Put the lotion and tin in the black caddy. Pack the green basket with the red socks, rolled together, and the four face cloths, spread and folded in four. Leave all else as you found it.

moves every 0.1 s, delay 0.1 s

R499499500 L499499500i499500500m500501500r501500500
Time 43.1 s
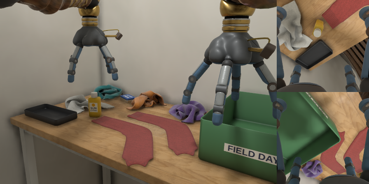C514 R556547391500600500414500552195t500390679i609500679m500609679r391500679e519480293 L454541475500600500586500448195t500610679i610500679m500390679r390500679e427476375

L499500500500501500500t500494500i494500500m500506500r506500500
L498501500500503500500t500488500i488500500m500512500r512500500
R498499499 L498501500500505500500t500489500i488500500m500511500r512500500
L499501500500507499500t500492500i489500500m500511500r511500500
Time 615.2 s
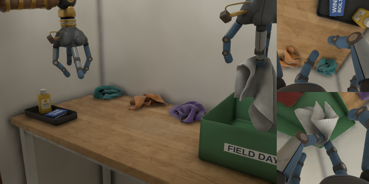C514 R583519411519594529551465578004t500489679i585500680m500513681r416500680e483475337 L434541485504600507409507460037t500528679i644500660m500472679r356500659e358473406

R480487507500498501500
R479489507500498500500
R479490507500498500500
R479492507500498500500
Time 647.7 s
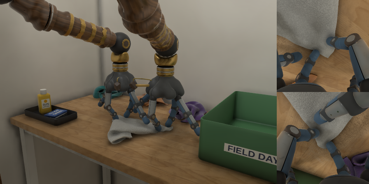C514 R522582445499600500572501569030t500475678i646500657m500525679r354500658e491473353 L482582469500600499428499431029t500524679i643500661m500475679r356500660e408470409

R498502498m500495500 L498501499t500496500m500505500
Rm500495500 L498501498t500496500m500505500
R497501497m500495500 L497502498t500496501m500505500
Rm500495500 Lt500496501m500505500
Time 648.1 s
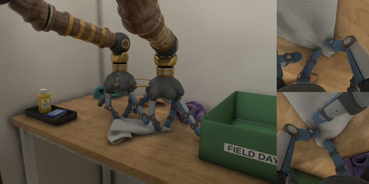C514 R522582445500600500572500569025t500474677i646500657m500519679r354500658e491473352 L482582469500600499428500431016t500517678i643500661m500481679r357500660e407471408

R497502497m500495500 L497501498t500496501m500505500
Rm500495500 Lt500495500m500505500
R497501497t500496502m500494500 L498502498t500495500m500506500
Rm500494500 L498502498t500495500m500506500
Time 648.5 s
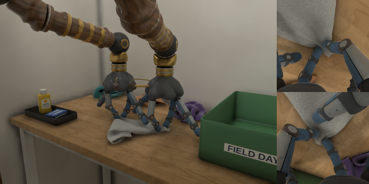C514 R521582444500600501572500569020t500474677i646500657m500513679r354500658e490474352 L481582469500600499428500431005t500511679i643500661m500487679r357500660e406471408

R497502498m500494500 Lt500499500m500503499
R497502498m500493501 Lt500494497i502500498m500509495r498500498
Rm500493500 Lt500491495i499500501m500514492r502500502
Rt500501500i499500501m500494495r501500500 Lt500490495i494500505m500515492r507500505
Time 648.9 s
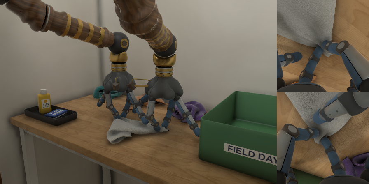C514 R521582444500600501572500569014t500473677i646500657m500507681r354500658e490474351 L481582468500600500428500431002t500510680i642500661m500488680r357500660e406471408

Rt500505499i497500503m500491493r504500503 Li492500506r509500507
Rt500506498i493500506m500492493r508500507 Li491500506r508500506
Ri492500506r507500506 Li493500505r504500502
Ri492500506m500495498r506500504 L498503499i492500505r501500501
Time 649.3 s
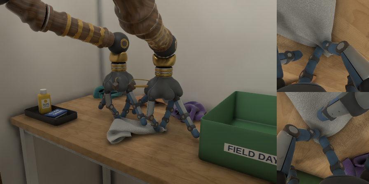C514 R520582443500600500572500569004t500476677i643500660m500499676r362500665e490474351 L481582468500600500428500431002t500509680i634500668m500488680r369500670e406471408

Ri492500506r505500504 Li492500505
Ri492500505r505500503 L498502499
R500498499i492500505m500495497r506500504 L498499499i495500503r498500499
R499494499i492500505 L498495499i496500502
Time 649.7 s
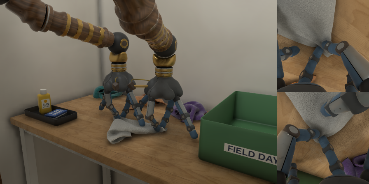C514 R520582443500600500572500569003t500476677i632500667m500498677r369500669e490474351 L481582468500600500428500431002t500509680i625500673m500488680r372500672e406471408

R499489499i493500504r505500503 L499490499
R499484499i493500504r503500501 L499486499i498500501
R499482499i493500504r502500501 L499482499i498500501
R499482499i494500503r503500501 L499481499i498500501
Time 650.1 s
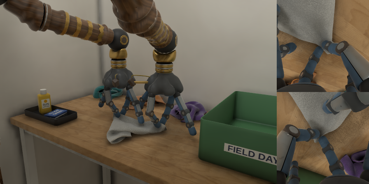C514 R520579443500600500572500569003t500476677i624500672m500498676r375500673e488474349 L481579468500600500428500431002t500510680i621500675m500488680r371500671e403472407

R499481499i494500503r504500502 L499480499
R500480500r504500502 L499480500i498500500
R500480501r504500502 L499481501
R499481501 L499482501i498500501
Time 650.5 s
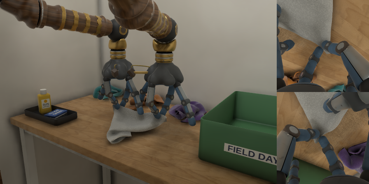C514 R520569443500600501572500569003t500476677i617500676m500498676r379500675e486474347 L480569468500600500428500431002t500510680i619500676m500488680r371500671e400473407

R498481501500500499500r503500501 L499481501500500500500i498500501
R499481501 L499481501
R499481502501499500500r502500501 L499481501501499500500
R499481503 L499481502
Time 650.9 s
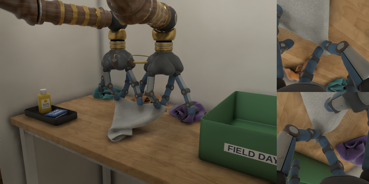C514 R520561444501600501572499569003t500476677i616500677m500498676r383500677e484474346 L480561469501600500428500431002t500510680i616500677m500488680r371500671e398473406

R499481503 L499481502
R500480503500500499500 L499481502500500499500
R500481502 L499481502
R499481502 L499481503501500500500
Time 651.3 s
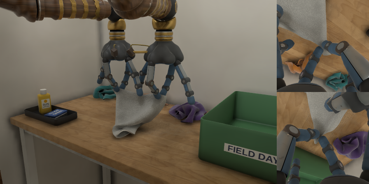C514 R520552446501600502571498570003t500476677i616500677m500498676r384500677e484474346 L480552470501600501428502430002t500510680i616500677m500488680r371500671e396473406

R499480503501500500500 L499480503
R499480503 L499480502501499500500
R500481503 L499481502
R500482503500499499500 L500482503
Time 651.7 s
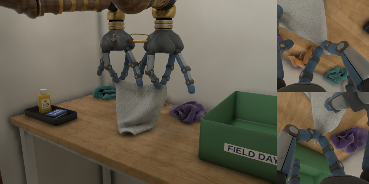C514 R520543447501600503571497570003t500476677i616500677m500498676r384500677e484474346 L480543472502600502429503430002t500510680i616500677m500488680r371500671e396473406

R501482504501499499500 L501482505500500499500
R501482504 L502482505501500499500
R502482505 L502482505
R503482506501500499500 L503481505501500500500
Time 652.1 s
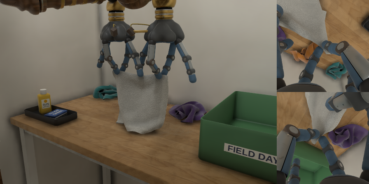C514 R521535449502600504571495570003t500476677i616500677m500498676r384500677e486474348 L481535474503600503429504430002t500510680i616500677m500488680r371500671e397473407

R504481507 L503482506
R503482506 L503483506501500500500
R503484505501500500500 L503484506
R503486504 L503486505501500499500e512498499
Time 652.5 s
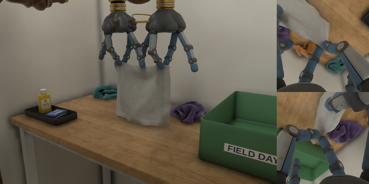C514 R523527452503600505571494570003t500476677i616500677m500498676r384500677e489474350 L482527477503600504429505430002t500509680i616500677m500488681r371500671e401472407

R502488503 L502488503
R501491502 L501491501501500500500
hold
L499499500
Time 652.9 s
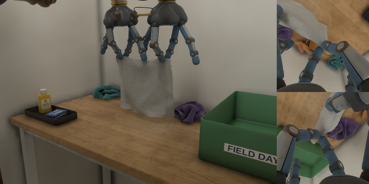C514 R524523454503600506571493570003t500476677i616500677m500498676r384500677e491474352 L484523479504600505429507430002t500509680i616500677m500488681r371500671e404472407

R499499500
hold
hold
hold
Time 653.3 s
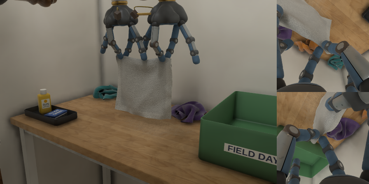C514 R524522454503600506571494570003t500476677i616500677m500498676r384500677e491474353 L484522479504600506429507430002t500509680i616500677m500488681r371500671e404472407

R499499499501500499500 L499499499
hold
R499499499500500500500
R499500499
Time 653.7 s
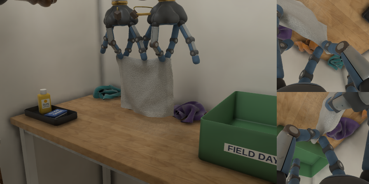C514 R524522454504600507571493570003t500476677i616500677m500498676r384500677e490474352 L484522479504600506429507430002t500509680i616500677m500488681r371500671e404472407

hold
hold
hold
hold
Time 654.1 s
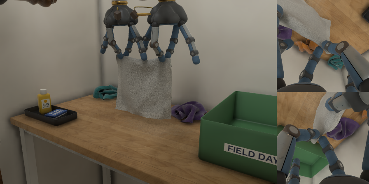C514 R524522454504600507571493570003t500476677i616500677m500498676r384500677e490474352 L484522479504600506429507430002t500509680i616500677m500488681r371500671e404472407

hold
hold
hold
hold
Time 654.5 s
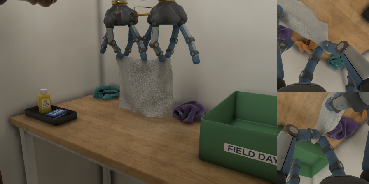C514 R524522454504600507571493570003t500476677i616500677m500498676r384500677e490474352 L484522479504600506429507430002t500509680i616500677m500488681r371500671e404472407

hold
hold
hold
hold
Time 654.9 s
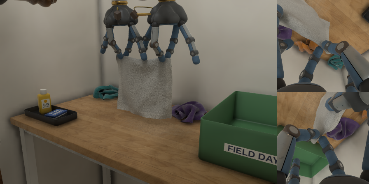C514 R524522454504600507571493570003t500476677i616500677m500498676r384500677e490474352 L484522479504600506429507430002t500509680i616500677m500488681r371500671e404472407

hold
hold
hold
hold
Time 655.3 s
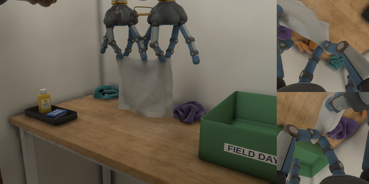C514 R524522454504600507571493570003t500476677i616500677m500498676r384500677e490474352 L484522479504600506429507430002t500509680i616500677m500488681r371500671e404472407

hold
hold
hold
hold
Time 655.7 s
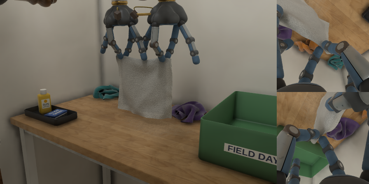C514 R524522454504600507571493570003t500476677i616500677m500498676r384500677e490474352 L484522479504600506429507430002t500509680i616500677m500488681r371500671e404472407

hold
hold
L499500499
R499502499 L498503498500499500500
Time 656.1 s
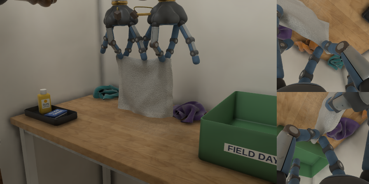C514 R524522454504600507571493570003t500476677i616500677m500498676r384500677e490474352 L484522479504600506429507430002t500509680i616500677m500488681r371500671e404472407

R499506499501498499500 L498507497501498499500
R499510499502497499500 L497511495502497498500
R499513498502497499500 L496514493502497499500
R497515495502497498500 L495515491502498499500
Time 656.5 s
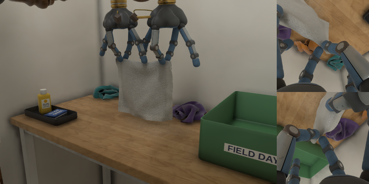C514 R524525454504600508569492572003t500476677i616500677m500498677r384500677e489474351 L483526478505600507431508428002t500509680i616500677m500488681r371500671e401473407

R495516492502498498500 L493516489502498498500
R493515490502499498500 L492515488502498498500
R492514488503500498500 L492514487502499498500
R491514487 L491514486502500498500
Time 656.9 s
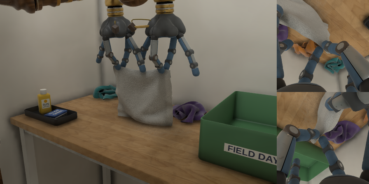C514 R523532452506599510566489574003t500476677i616500677m500499677r384500677e484475346 L481532474506599510434511426002t500509680i616500677m500488681r371500671e392474406

R491514486502499499500e480500487 L490515486
R491515486502499498500 L491515486501500499500
R491515487502500498500 L491515486502499498500
R491514487502500498500 L491515486502500498500
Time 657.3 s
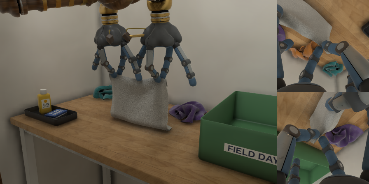C514 R519539446508599514566485574003t500476677i616500677m500499677r384500677e475475339 L477540468508599513434515426002t500509680i616500677m500488681r371500671e382475405

R491514486502499499500 L491514486502500499500
R492514486502499499500 L491514485502500499500
R493514487502500498500 L491514486502500498500
R491514487502500498500 L491514486
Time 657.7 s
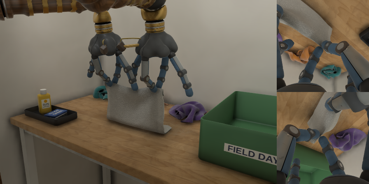C514 R516545441509598516565482574003t500476677i616500677m500499677r384500677e467474333 L474546462509598516435518426002t500509680i616500677m500488681r371500671e373475405

R491514486502500499500 L491514486501500499500
R492513485502500499500m500494497e493498484 L492514486501500499500
R491513486e499498482 L491514486501500499500
R491514486501500499500e499498484 L492513485501500499500
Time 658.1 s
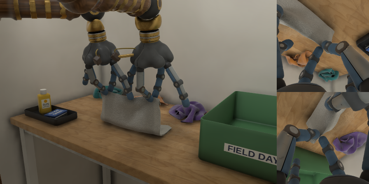C514 R513552435511598519564479573003t500476677i616500677m500499677r384500677e461473327 L470552457511598518435521427002t500509680i616500677m500488681r371500671e366474406

R492514486e496497485 L491514486501500499500
R491514485502500499500e496497485 L491514486501500499500
R491514485e498497483 L491514486501500499500
R491514485501500499500e497497486 L491514485501500499500
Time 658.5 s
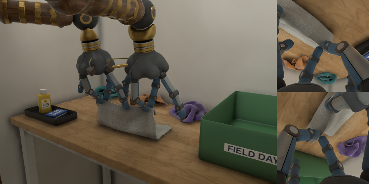C514 R508559429512597521564476573003t500476677i616500677m500498677r384500677e459471319 L466560450512597520436523427002t500509680i616500677m500488681r371500671e360473406

R491513485501500499500 L491513485501500499500
R492512485 L491513485e490497504
R491512485 L491512485
R491511487 L492511486
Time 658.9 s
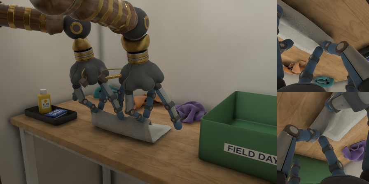C514 R505565422513597523564474573003t500476677i616500677m500498677r384500677e457469313 L463566444513597522436525427002t500509680i616500677m500488681r371500671e355472407

R492510487 L492509488
R494507490 L494507490
R496505493 L496505492
R498503496
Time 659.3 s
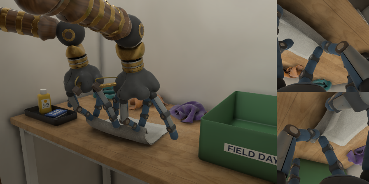C514 R501570417513596523564474573003t500476677i616500677m500498677r384500677e454468310 L459570438513597522436525427002t500509680i616500677m500488681r371500671e352471407

L499500498
L499500499
R499499499
hold
hold
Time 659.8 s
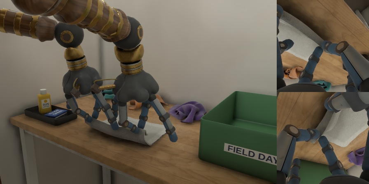C514 R501570416513596523564474573003t500476677i616500677m500498677r384500677e454468310 L459571437513597522436525427002t500509680i616500677m500488681r371500671e352471407

L500499499501500500500
hold
hold
R501498501 L501498501499500500500
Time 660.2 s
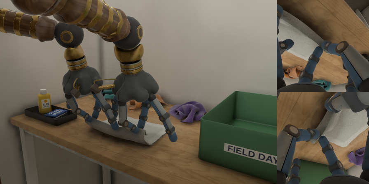C514 R501570416513597523564474573003t500476677i616500677m500498677r384500677e454468310 L459571438513597522436525427002t500509680i616500677m500488681r371500671e352471407

R502496503499500501500 L502496503498500501500
R504494505498500502500 L503494505498500502500
R505493507497500502500 L505493507497500502500
R506492509496500502500 L506492509496500502500
